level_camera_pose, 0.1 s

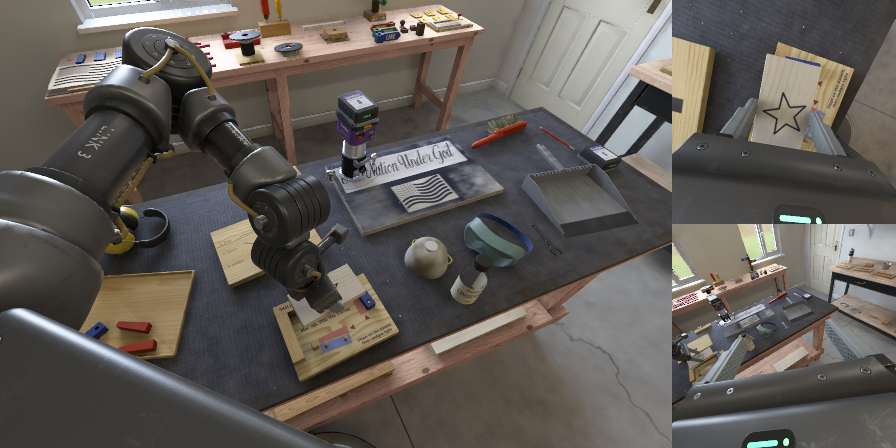R 508 169 -94, 14 29 95, 99 -7 -13, 110. L -17 567 303, 26 94 24, 52 7 -85, 71. Base. Head 20 50. Camera 669, 0 77 64, 100 0 0
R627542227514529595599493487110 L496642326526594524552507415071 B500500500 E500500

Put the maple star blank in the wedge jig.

R627542226 L496648321528594521544507411061
